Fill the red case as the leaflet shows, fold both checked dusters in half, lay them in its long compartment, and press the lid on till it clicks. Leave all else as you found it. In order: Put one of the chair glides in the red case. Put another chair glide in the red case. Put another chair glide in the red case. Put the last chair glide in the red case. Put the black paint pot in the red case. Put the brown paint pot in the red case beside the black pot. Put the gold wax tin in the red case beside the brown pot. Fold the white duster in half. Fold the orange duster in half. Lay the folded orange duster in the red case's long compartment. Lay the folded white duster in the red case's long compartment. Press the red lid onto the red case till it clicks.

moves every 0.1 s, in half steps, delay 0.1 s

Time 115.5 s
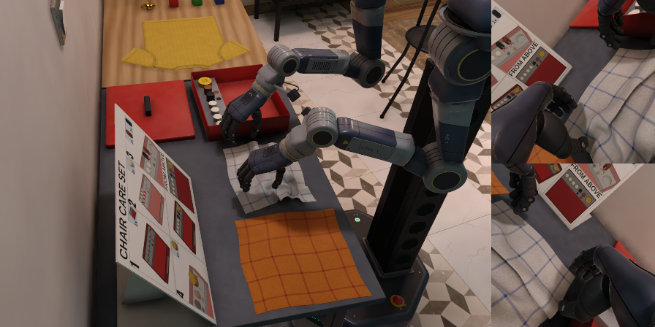C543 R504701493496600499413496451050t515514624i521579626m504579625r488580621l472582610e593674542 L515700449496600499599504484051t515486624i521421626m504420625r487420621l472418609e616674437

R496526501507504485500t500495500i500505499m500505500r500505500l500504500 L497528493499496484500i500495500m500495500
R494530501508506483500i500504500 L494532490499496484500
R496528501507506485500 L496528491499496484500l500499500
R498516502504502491500 L501516496
L502504498498498498500
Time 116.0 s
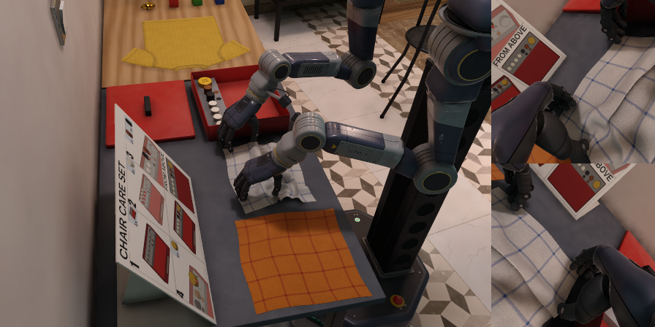C543 R502708493508600505411510455059t515509624i521584625m504584625r488584621l472586610e585675542 L514708447510600499599490488059t515490624i521416626m504416625r487415621l473413609e609674436

hold
L502498500500500500500
hold
R502500500
L502502500
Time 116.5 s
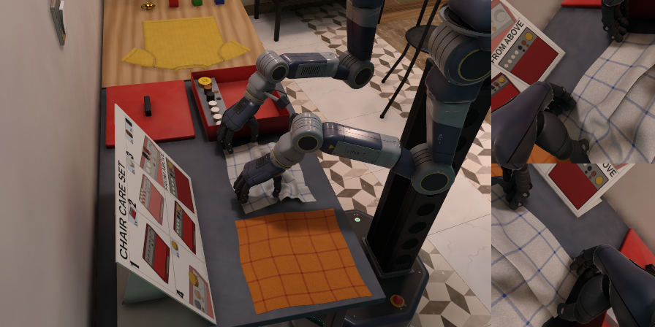C543 R502708493509599505412510455060t515509624i521584626m504584625r488584621l472586610e585675542 L515708447510599499599489488059t515490624i521416626m504416625r487415621l473413609e609674436

R502502500
R502504500 L502502500
R502504500 L502502500
L502502500t499501500
R502500500
